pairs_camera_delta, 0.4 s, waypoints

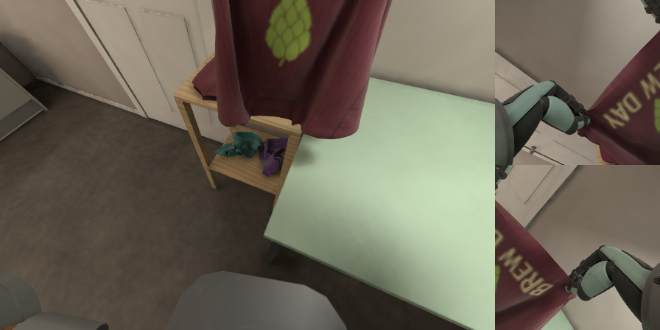R 168 -300 209, 6 17 98, 6 -98 16, 0, tips 12 22 104, 17 34 102, 3 36 104. L -29 -322 231, 12 18 98, -21 96 -15, 0, tips 14 -25 103, 18 -36 103, 4 -34 103. Base. Camera 476, -3 -53 -85

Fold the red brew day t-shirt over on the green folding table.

R: position x=+1 y=+1 z=-2 rotation rx=+0.1 ry=-0.1 rz=+0.1 thumb thumb_x=+4 thumb_y=+30 thumb_z=-13 index index_x=-3 index_y=-14 index_z=-9 middle middle_x=+1 middle_y=-7 middle_z=-6 | L: position x=+1 y=+1 z=-2 rotation rx=+0.1 ry=-0.1 rz=+0.1 thumb thumb_x=+2 thumb_y=-28 thumb_z=-13 index index_x=-3 index_y=+17 index_z=-10 middle middle_x=+1 middle_y=+7 middle_z=-4 | base forward=+24 left=+38 turn_left=-1.7
